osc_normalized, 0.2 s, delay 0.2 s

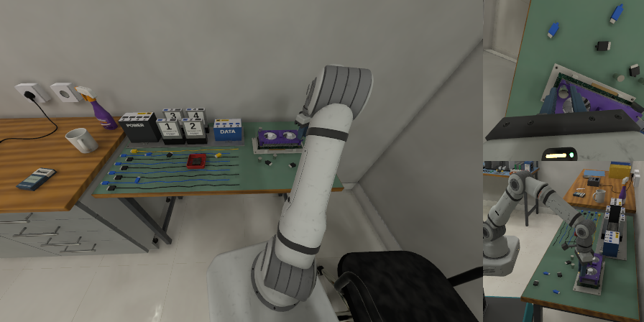R 560 -322 94, 0 0 -100, -28 96 0, 26. Camera 2 131 590, 67 -17 -72, -24 -97 0

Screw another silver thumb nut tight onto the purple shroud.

[0.003, 0.001, 0.000, 0.000, 0.000, 0.650, 0.53]
